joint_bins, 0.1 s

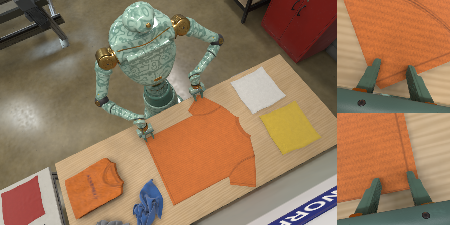R joints 17 36 -41 102 42 -82 67, 446 -243 824, 43 -1 -90, -1 -100 1, 45. L joints 26 54 -73 119 34 -79 97, 340 231 824, 42 -1 -91, -2 -100 0, 45. Torso joints 419. Base. Camera 858 -149 2189, -36 8 -93, 45 89 -9

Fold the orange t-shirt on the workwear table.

128 128 128 128 128 128 128 104 128 128 128 128 128 128 128 104 128 128 128 128
